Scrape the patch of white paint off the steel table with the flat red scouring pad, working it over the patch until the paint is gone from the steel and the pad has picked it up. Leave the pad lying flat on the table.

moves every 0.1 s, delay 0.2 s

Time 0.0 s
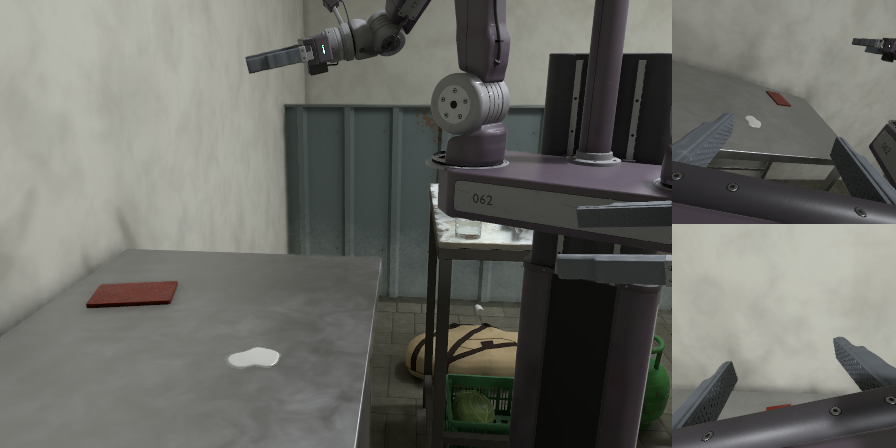C516 R459507540403521486485496599110e559451516 L564552407416517552549481585110e625484400

hold
R498505498500500499500
R493514495500500498500
R488523491500500496500
R483530488500500495500 L500499501
R480537485501500494500
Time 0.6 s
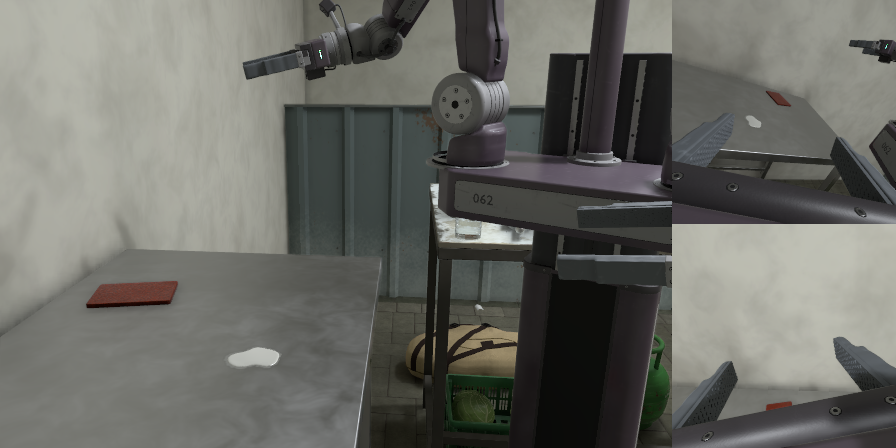C516 R456513538404523486485497599110e556452518 L564552407416517552549481585110e625484400

R478543483501500493500
R477545482501500493500
R477545482501500493500
R477546483501500493500
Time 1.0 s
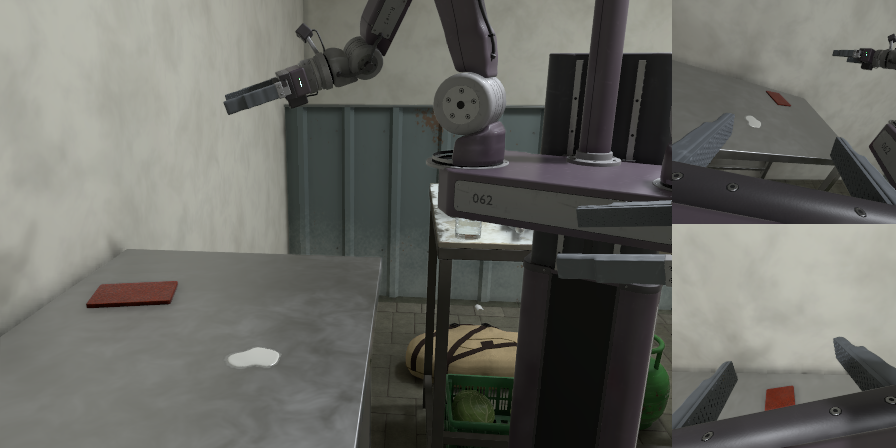C516 R446530531406532486485497599110e541454524 L564552407416517552549481585110e625484400

R477546483500500493500
R477546483500500492500
R476545484501500492500
R476545484501500493500
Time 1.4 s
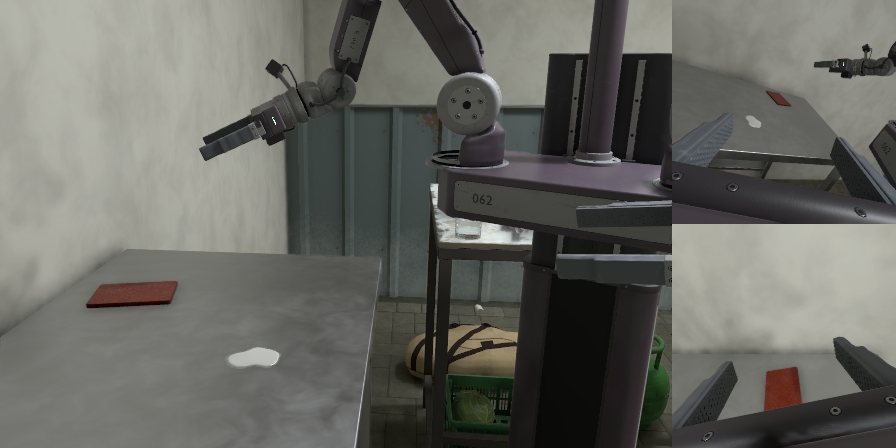C516 R436550523410542487484498599110e522463525 L563552407416517552549481585110e625484400

R476545485501500493500
R476544485501500493500
R476544486500500493500
R476545487500500493500
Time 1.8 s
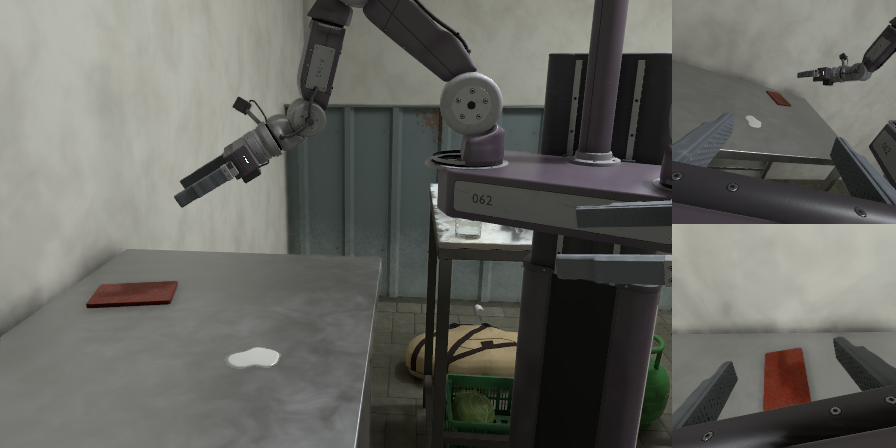C516 R427567518415551487484498599110e510472523 L563552407416517552549481585110e625484400

R476544489501500493500
R478539491501500494500
R481533493500500495500
R485525496500500496500
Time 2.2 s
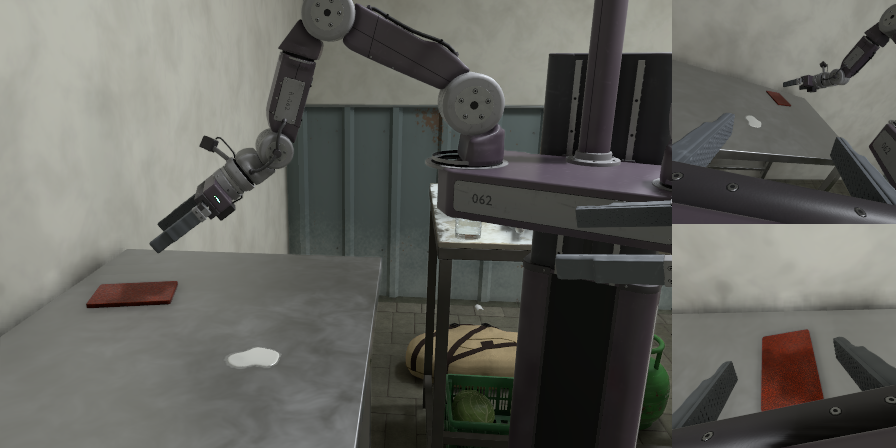C516 R415588512421560487484499599110e496489519 L563552407416517552549481585110e625484400

R489517498500500497500
R494509499
R498503500
hold
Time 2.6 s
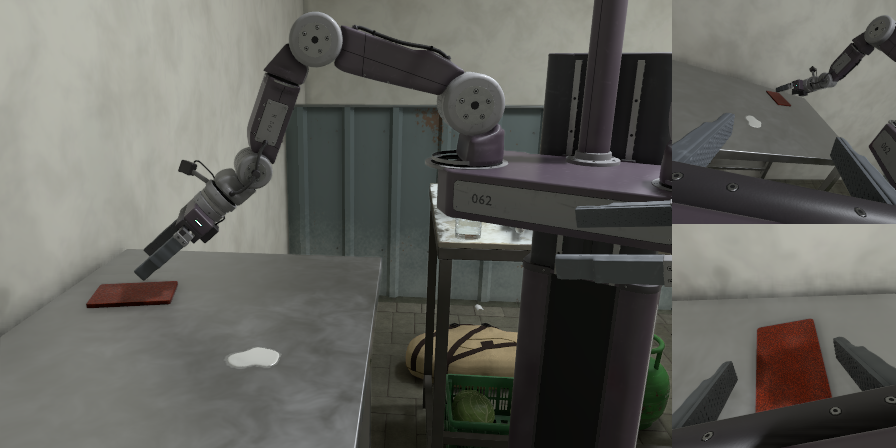C516 R410596510424564487483500599110e493496518 L563552407416517552549481585110e625484400

hold
hold
hold
R502498501
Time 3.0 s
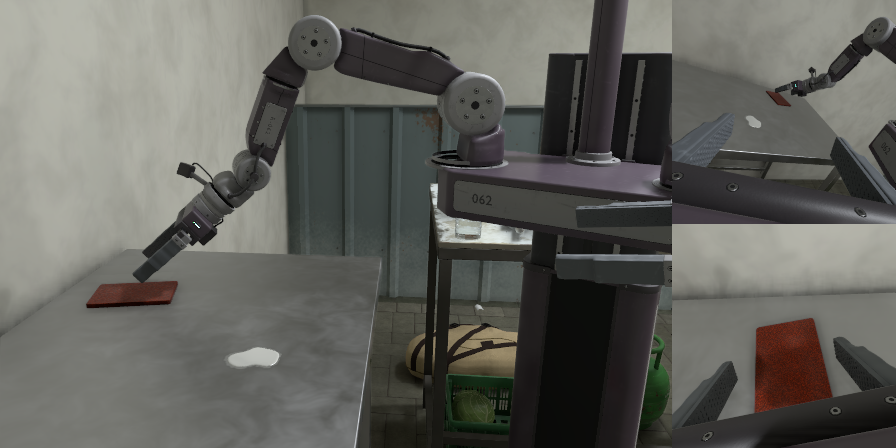C516 R409597510424564487483500599110e492498518 L563552407416517552549481585110e625484400

R502497501
hold
hold
R500499500
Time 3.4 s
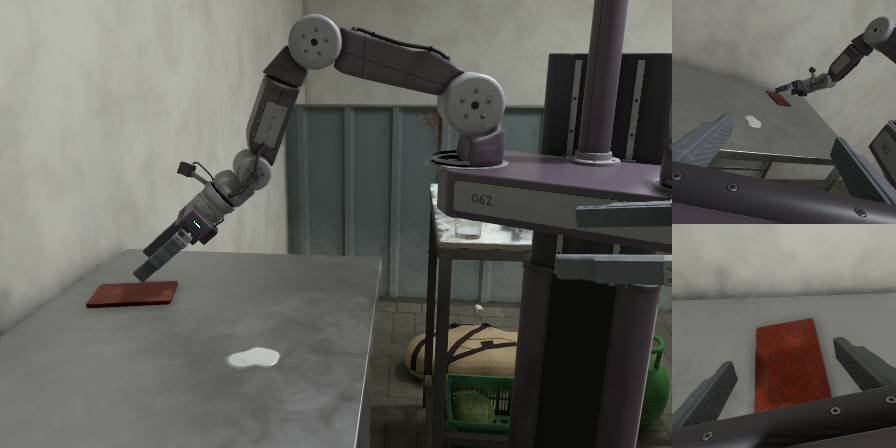C516 R410597510424564487483500599110e493497518 L563552407416517552549481585110e625484400

R494503499
R488509498
R486516497
R488521498
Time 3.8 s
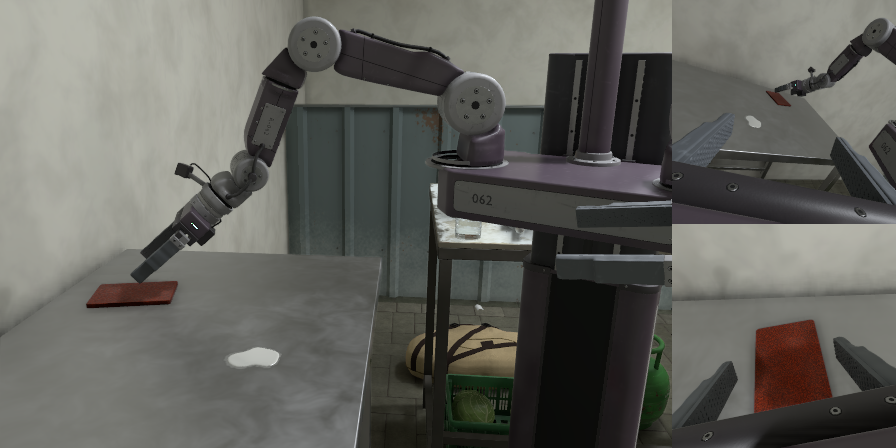C516 R408598510424564487483500599110e492498518 L563552407416517552549481585110e625484400

R492519499
R497515500
R501512501
R502510501
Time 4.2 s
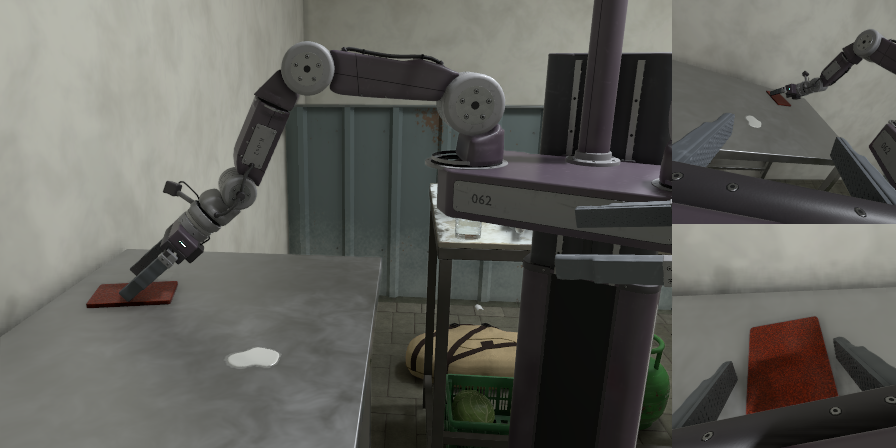C516 R403606509424564487483500599110e489508517 L563552407416517552549481585110e625484400

R501506500
hold
R501503500500500499500
hold
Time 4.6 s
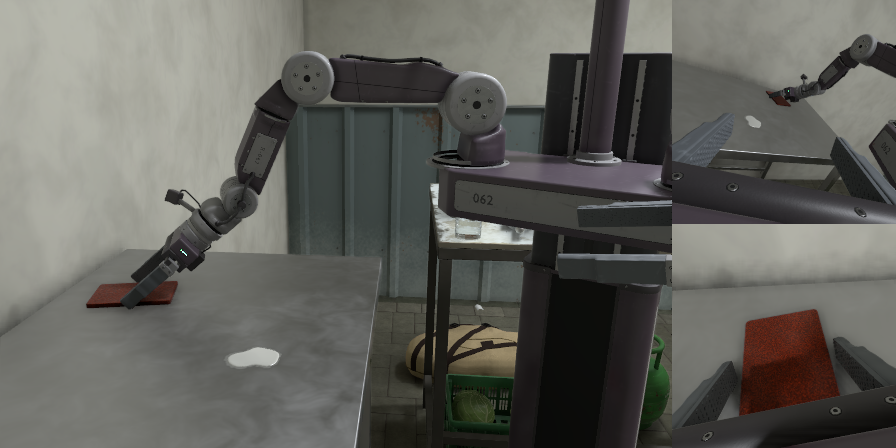C516 R403609509424563487483500599110e489512517 L564552407416517552549481585110e625484400

R501502500500500499460
R501499500500500499460
R501495500500500499460
R500495500500500500460
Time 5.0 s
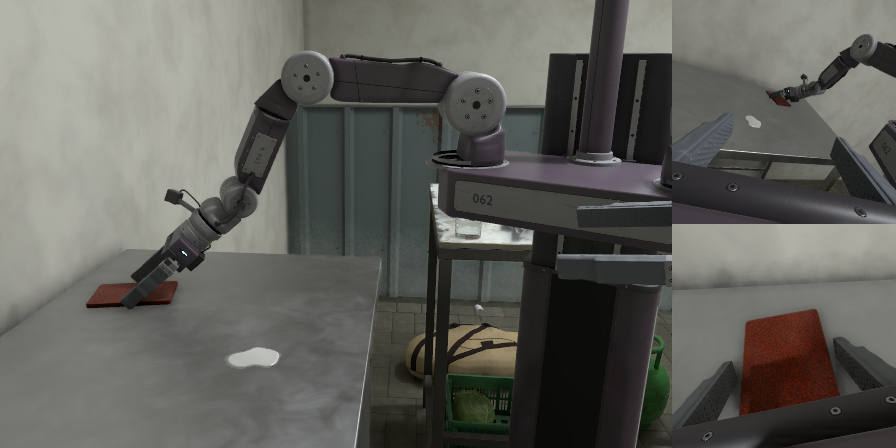C516 R403609509424564487483500599097e489512517 L564552407416517552549481585110e625484400

R501496500500500500490
R502498501500500500490
R501498501500500500490
R501499500500500500460
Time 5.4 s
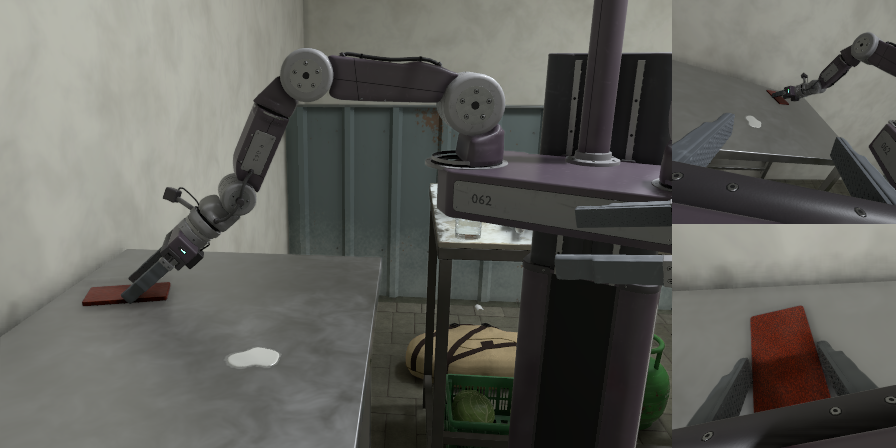C516 R403608509424564487483500599080e489511517 L563552407416517552549481585110e625484400

R501499500500500500490
R501499500500500500490
R501499501500500500490
R501499501500500500490
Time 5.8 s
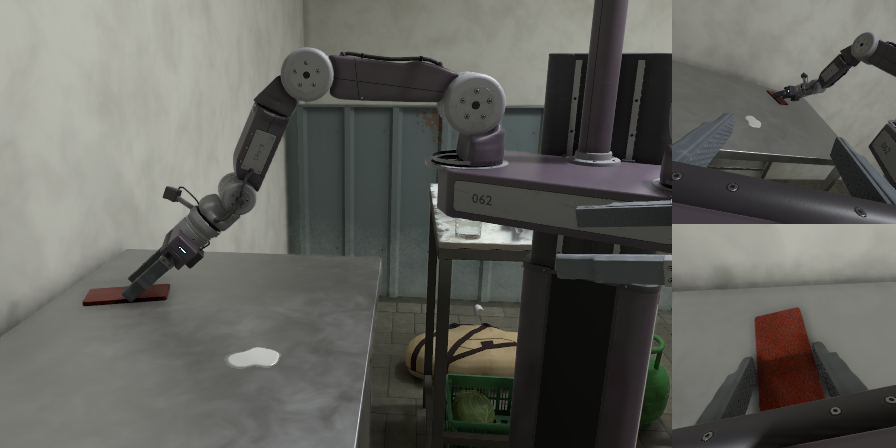C516 R403608509425564487483500599068e489511517 L563552407416517552549481585110e625484400

R501499501500500500490
R501499500500500500490
R502498499500500500490
R505493496500498500490
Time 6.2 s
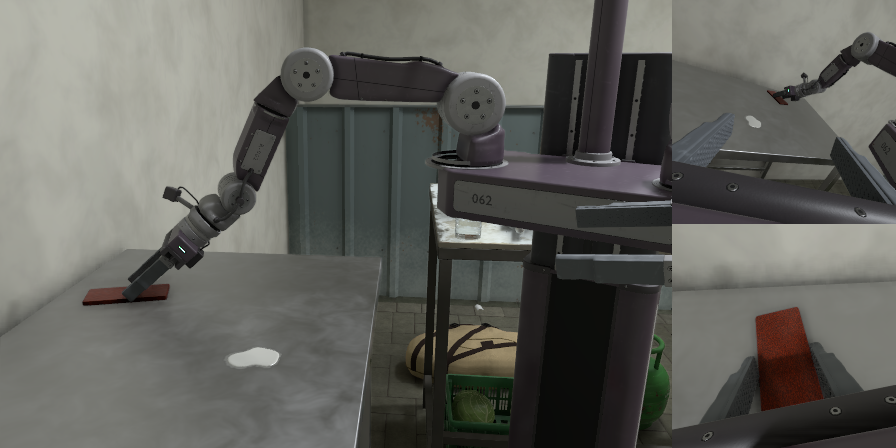C516 R403608509425564487483500599059e489511517 L563552407416517552549481585110e625484400

R509487492500496501490
R517484486500494501490
R524484479500491500490
R531485471500489500490
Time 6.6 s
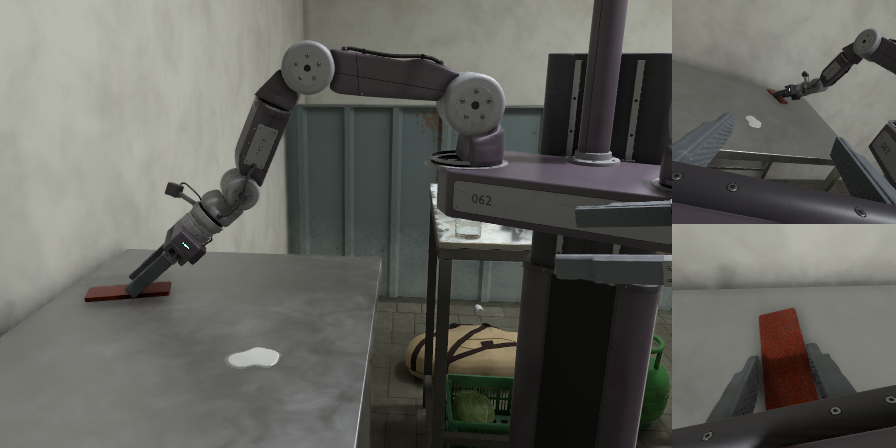C516 R405605507425564484480500598050e489508517 L563552407416517552549481585110e625484400

R536487466499488500490
R539490463499487500490
R540493462500486500490
R541495463500486500490
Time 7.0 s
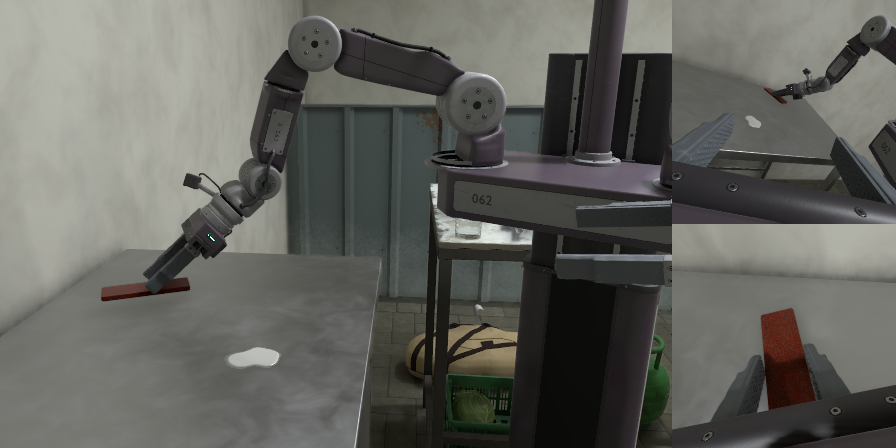C516 R418600494428564473465500594045e492498514 L563552407416517552549481585110e625484400

R541497463499486500500
R541498463499486500500
R541500462500486499500
R541502462500486499500
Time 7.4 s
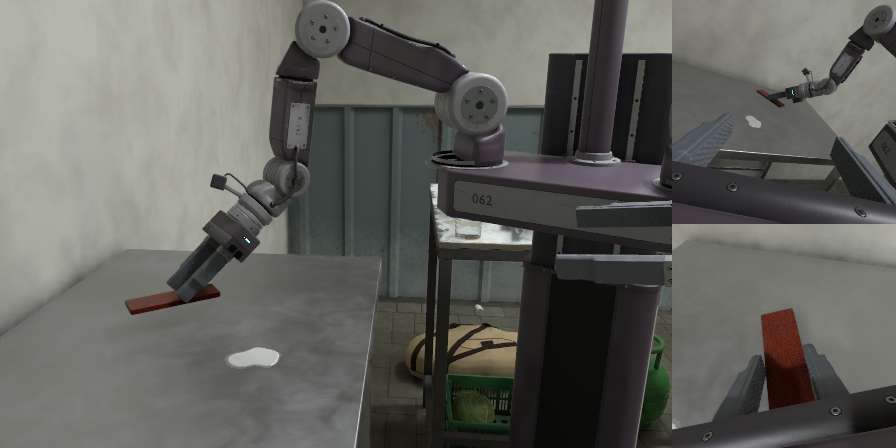C516 R437598477435564459446500584044e495492507 L563552407416517552549481585110e625484400

R541503463499486500500
R541506464499486500500
R540508465499486500500
R535510469499487500500
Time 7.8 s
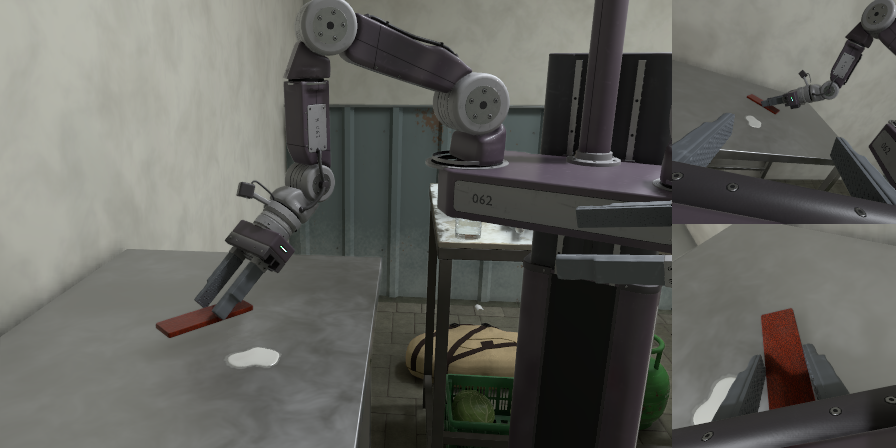C516 R454600461445564447431500572044e497492499 L563552407416517552549481585110e625484400

R530512475500489500500
R522512482500492500500
R515511488500494499500
R507507494
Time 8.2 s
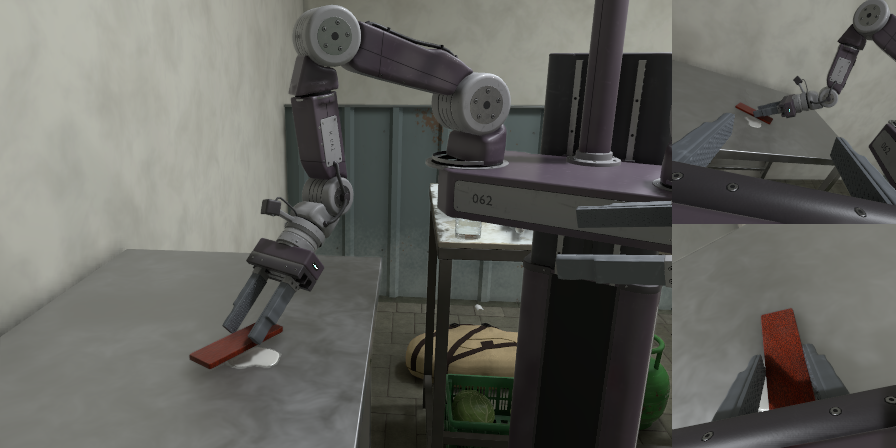C516 R466605450453564439420499560044e497497491 L563552407416517552549481585110e625484400

R503502499
hold
hold
hold
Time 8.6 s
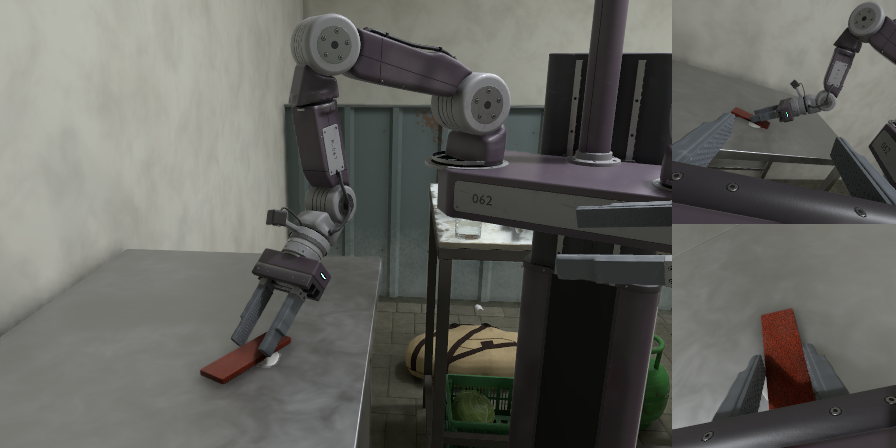C516 R468607448456565438419500558044e496499490 L563552407416517552549481585110e625484400

hold
hold
R500500501
hold
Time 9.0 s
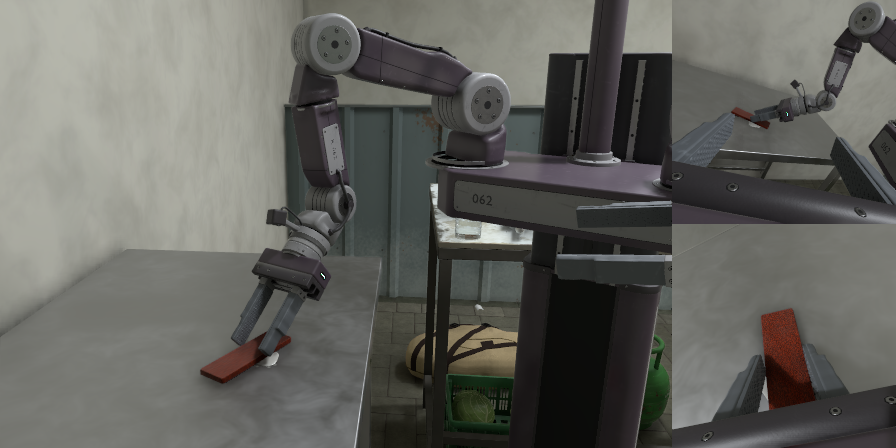C516 R468606448456565438419500558044e496499491 L563552407416517552549481585110e625484400

hold
hold
R501503500
R499506498
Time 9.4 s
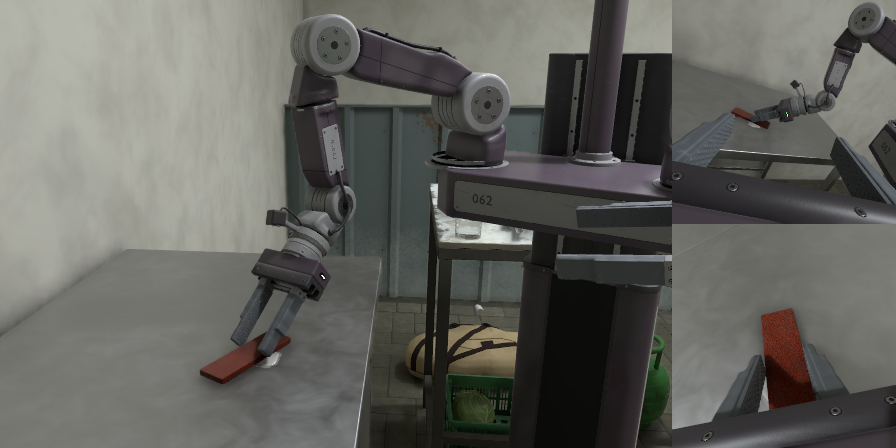C516 R467607448456565438419500558044e496499491 L563552407416517552549481585110e625484400

R491504487
R486501479
R500501492
R519501515
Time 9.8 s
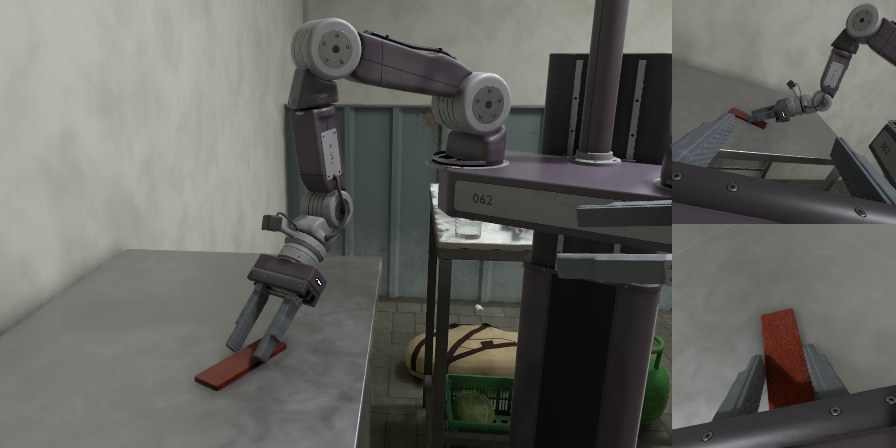C516 R465608445456565438419500558045e496501489 L564552407416517552549481585110e625484400

R525501532
R518501536
R498501515
R480501488500500500500
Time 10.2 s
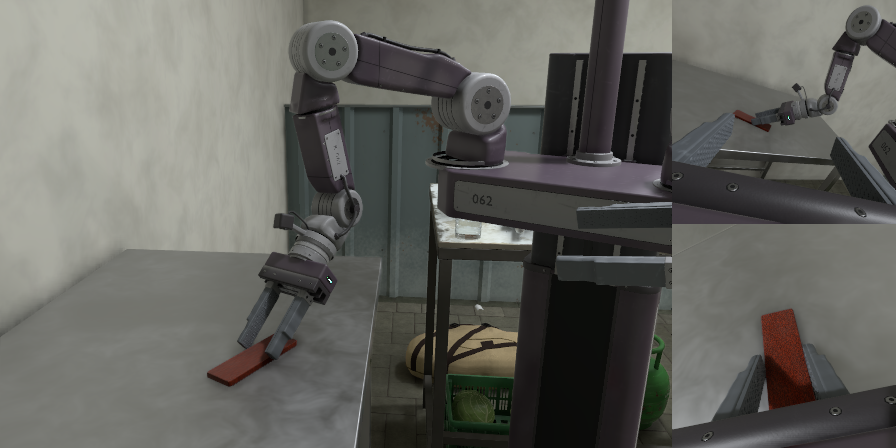C516 R471608451455564437419500558045e496501490 L563552406416517552549481585110e625484400

R476501469
R485501467
R504501487
R522501514
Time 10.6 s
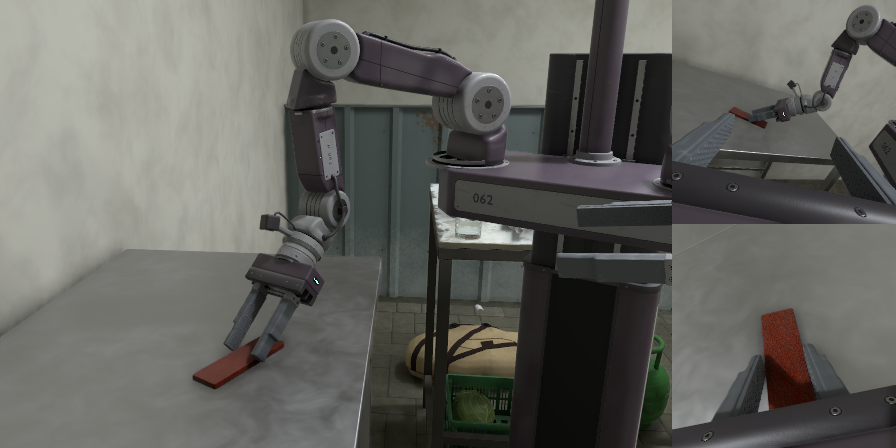C516 R464608446456564437418500558045e496501490 L564552407416517552549481585110e625484400

R526501533
R518501537
R497501515
R480501488
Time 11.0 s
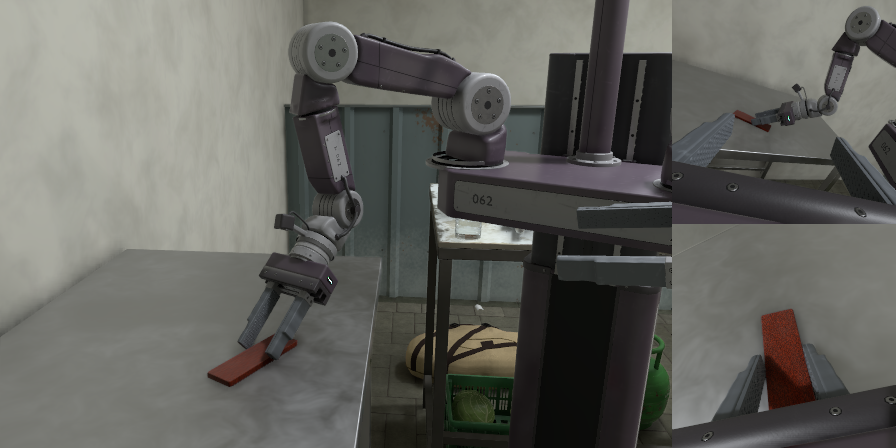C516 R471608453455563437419500558045e494502493 L564552407416517552549481585110e625484400

R477501469
R485501467
R504501488
R522501514
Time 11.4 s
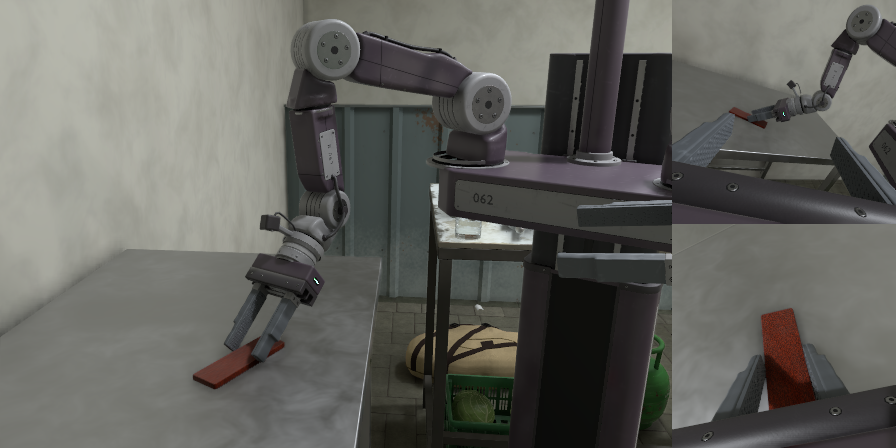C516 R464608445456564438419500558045e496501490 L564552407416517552549481585110e625484400

R526501533
R518501536
R498501515
R480501489
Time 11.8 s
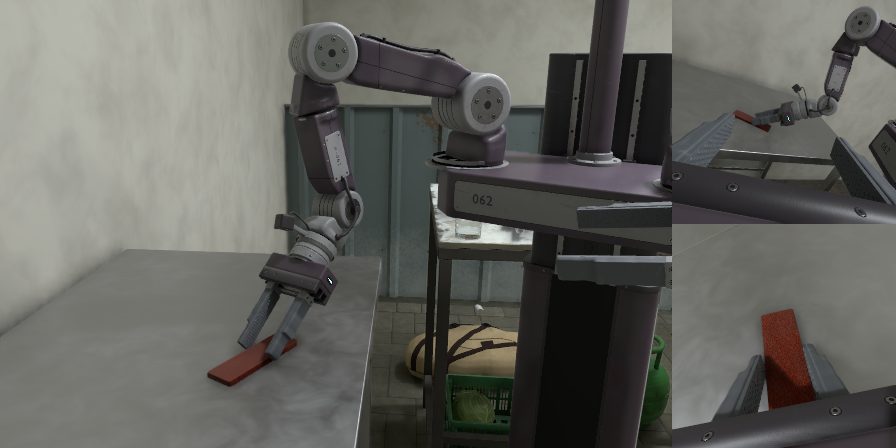C516 R471608451455563437419500558045e495502490 L564552407416517552549481585110e625484400

R476501469
R485501466
R507501486
R526501511
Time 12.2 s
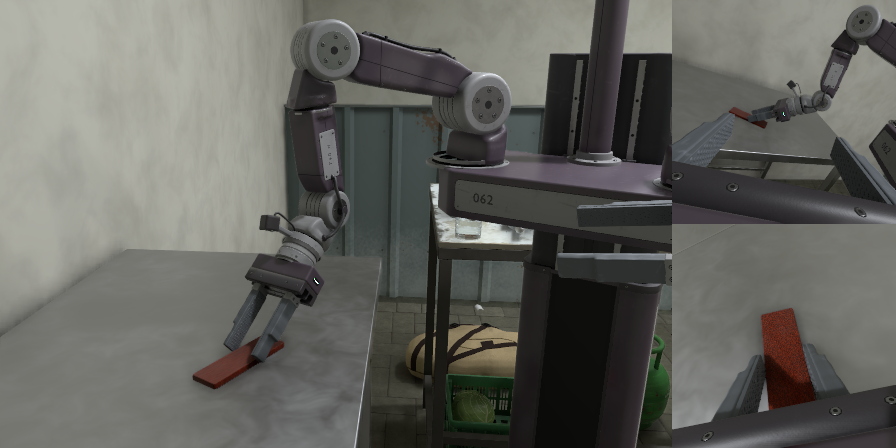C516 R464608445456564437418500558045e496501490 L564552407416517552549481585110e625484400

R527501532
R515501539
R492501519
R474501493
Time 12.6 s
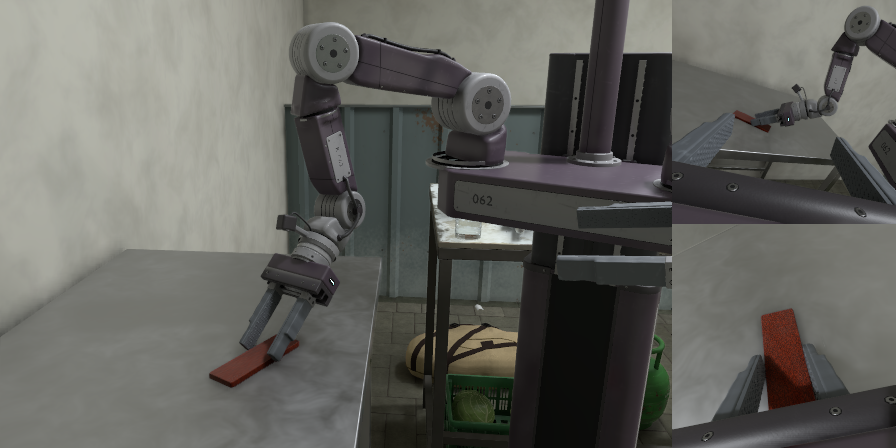C516 R472608452455563437419500558045e494502493 L564552407416517552549481585110e625484400

R474501471
R488501464
R511501483
R529501510
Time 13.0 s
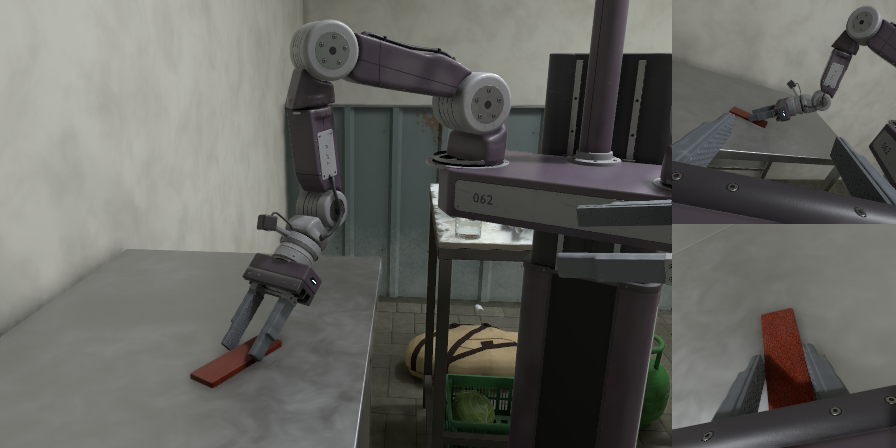C516 R463608446456564437419500558044e495501491 L564552407416517552549481585110e625484400

R528501532
R515501539
R492501519
R474501496
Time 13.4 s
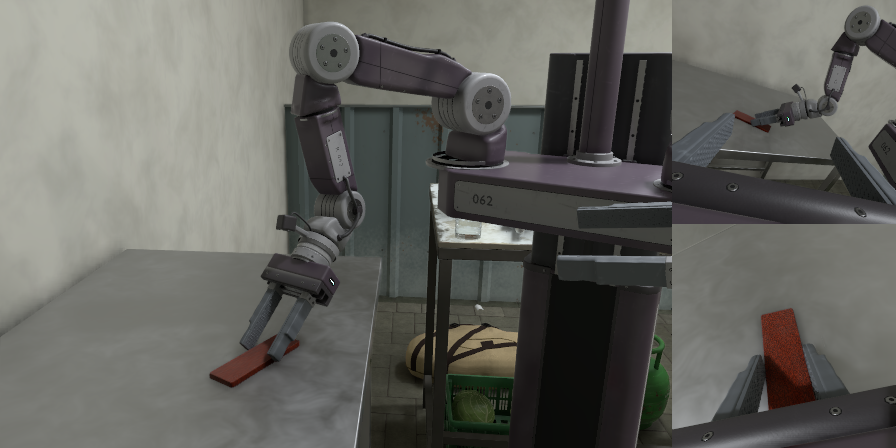C516 R472608452455564437419500558045e494502493 L564552407416517552549481585110e625484400

R478501489
R491501495
hold
hold
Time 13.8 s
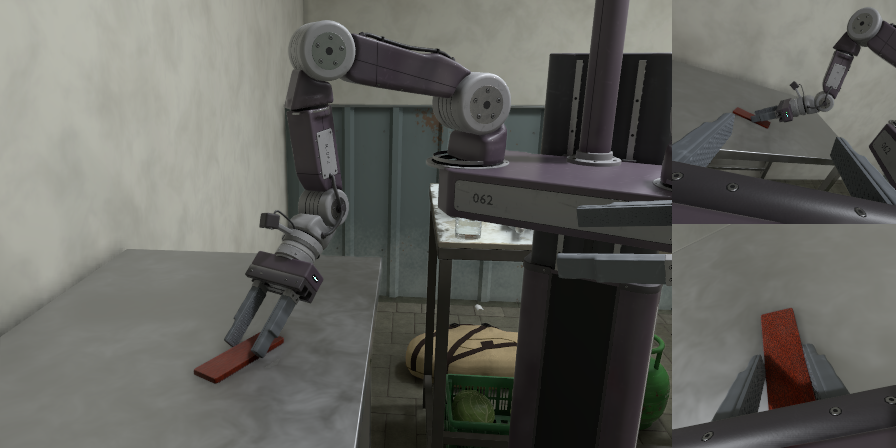C516 R464609451456564437419500558044e495501494 L564552407416517552549481585110e625484400

R499496504
R496492508
R491489513
R486489519
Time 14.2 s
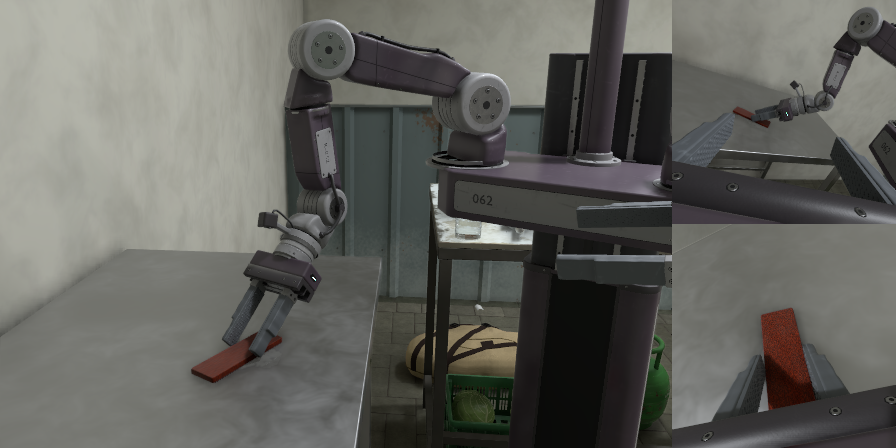C516 R463608451455564438419500558044e495501494 L563552407416517552549481585110e625484400

R480493525
R476497527
R477503526
R481507522
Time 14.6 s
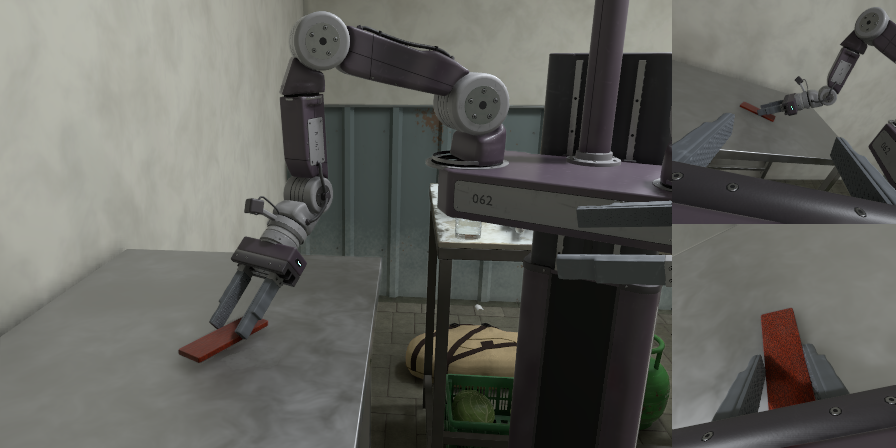C516 R456604460456564437419500558044e494497502 L564552407416517552549481585110e625484400

R487508515
R493509509
R498505505
R500501502
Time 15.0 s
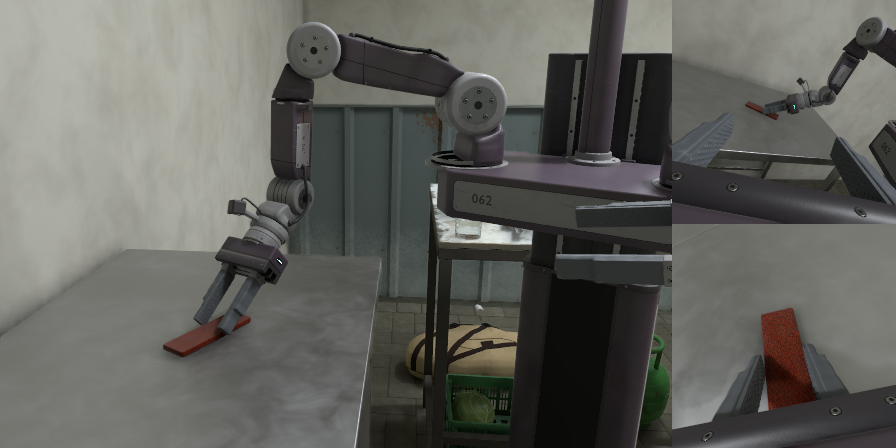C516 R449608468456564437419500558044e491501511 L563552407416517552549481585110e625484400

hold
hold
R501500500500500500540
R501500500500500500540
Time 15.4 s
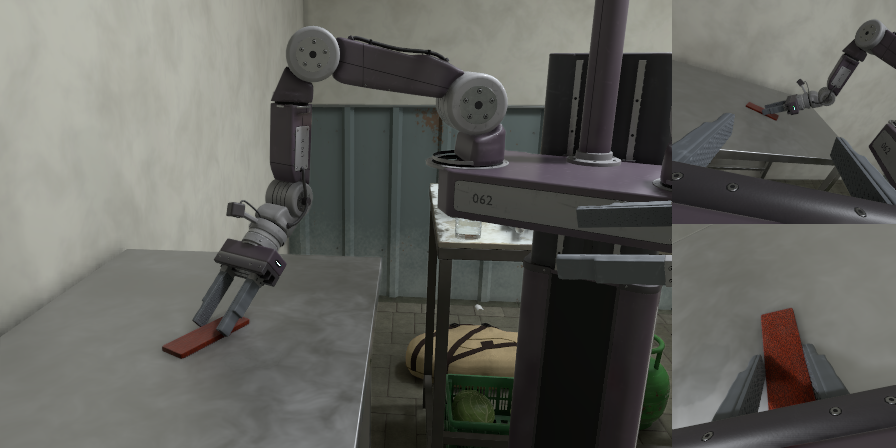C516 R448609468456564437419500558044e491502512 L564552407416517552549481585110e625484400

R501500500500500500540
R501500500500500500540
R501498500500500500529
hold
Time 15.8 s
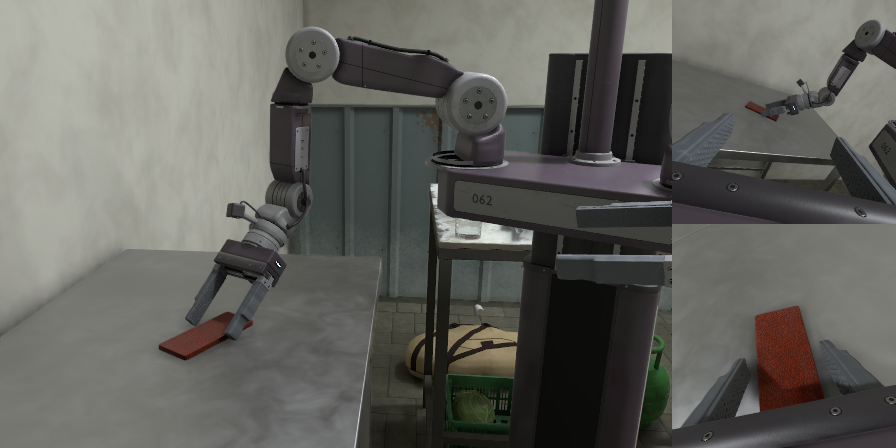C516 R448609468456564437419500558085e491503512 L563552407416517552549481585110e625484400

hold
hold
hold
R500492500
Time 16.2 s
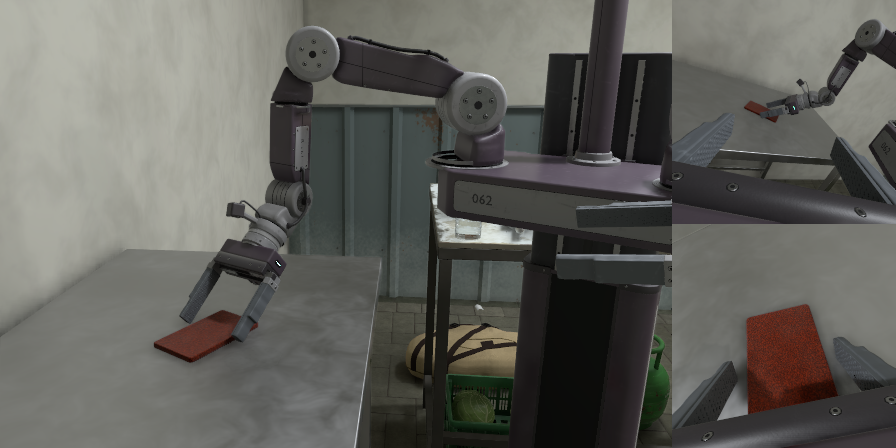C516 R449609468456564438419501558110e491502512 L563552407416517552549481585110e625484400

R500484500
R501474501
R502468501
R501463500
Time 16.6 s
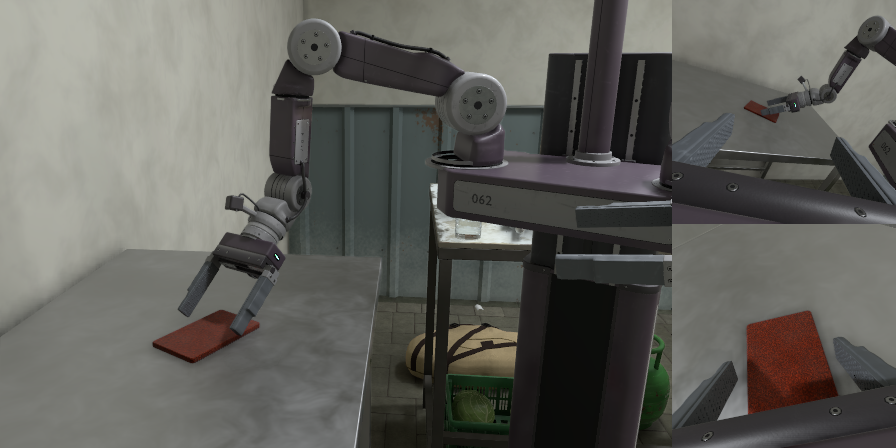C516 R448604468456564438419500558110e492500512 L563552407416517552549481585110e625484400

R501461500
R501465500
R501472500
R501484500
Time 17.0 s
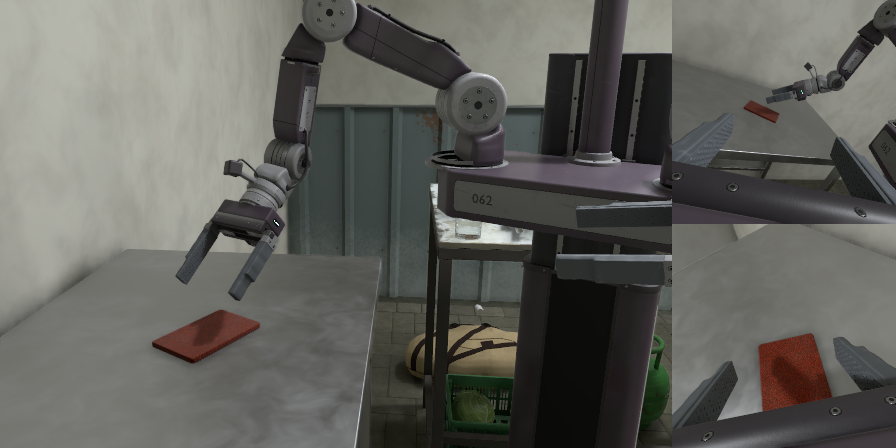C516 R448587468455564438419500559110e500483512 L563552407416517552549481585110e625484400

hold
hold
hold
hold
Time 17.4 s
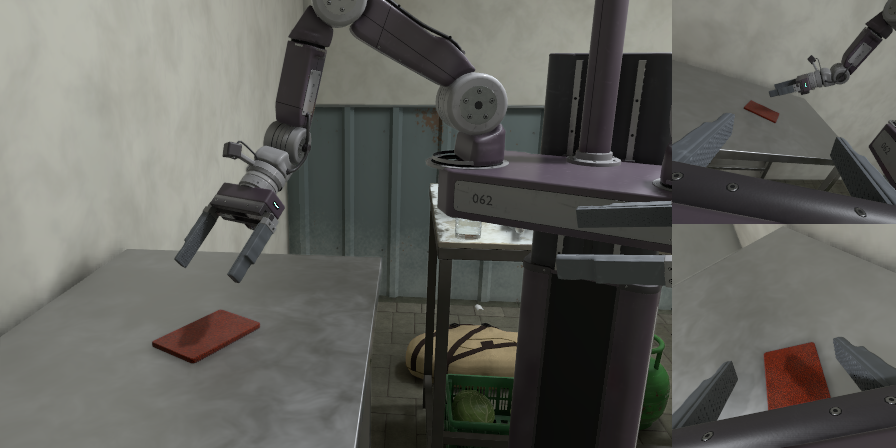C516 R449584468456564438419501558110e502480512 L563552407416517552549481585110e625484400

hold
hold
hold
hold
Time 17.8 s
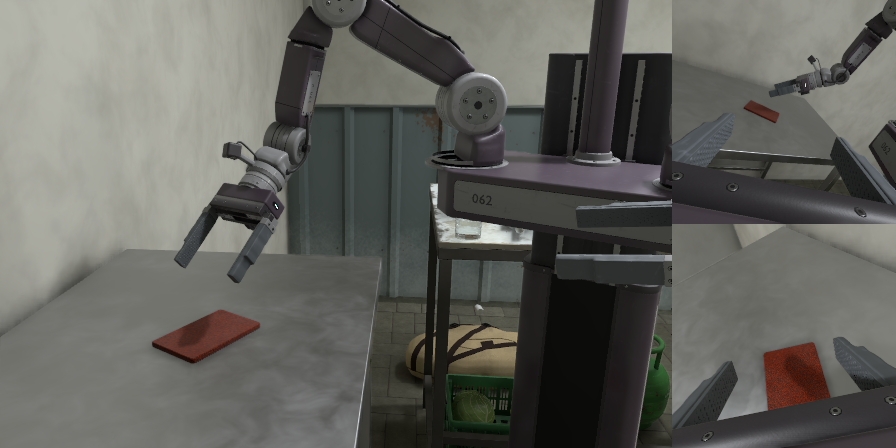C516 R449584468456564438419501558110e502481512 L563552407416517552549481585110e625484400

hold
hold
hold
hold
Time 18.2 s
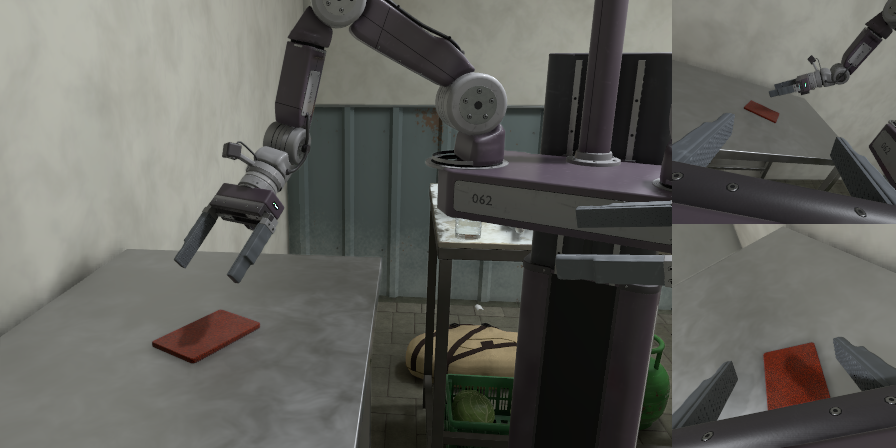C516 R448584468456564438419501558110e502481512 L563552407416517552549481585110e625484400

hold
hold
hold
hold
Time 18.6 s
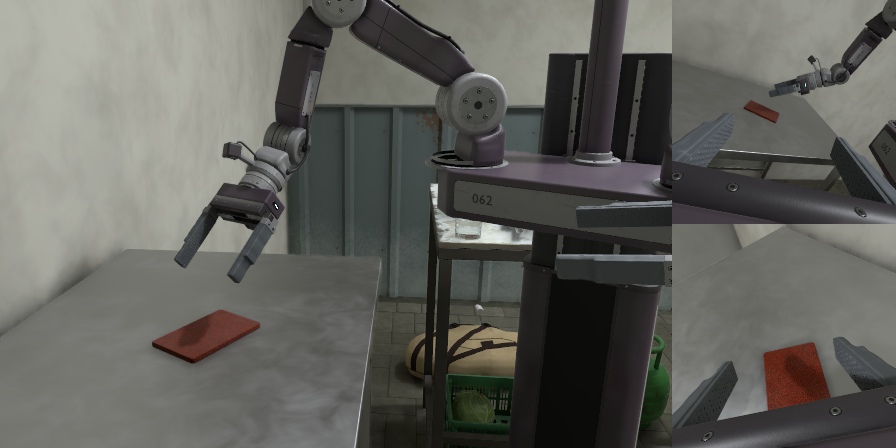C516 R448584468456564438419501558110e502481512 L563552407416517552549481585110e625484400

done
